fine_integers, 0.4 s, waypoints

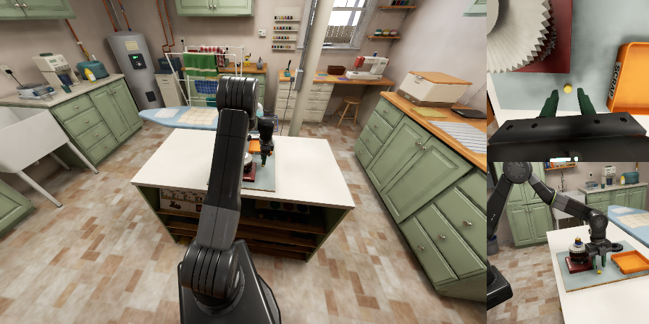R 521 -377 57, 0 0 -100, 93 -36 0, 37. Camera -89 -31 669, 70 -26 -67, -35 -94 0
52127,-37733,5658,-25913,-17752,-46,3666

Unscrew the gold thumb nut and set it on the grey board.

51714,-33603,18132,-27897,-14414,-35,3966
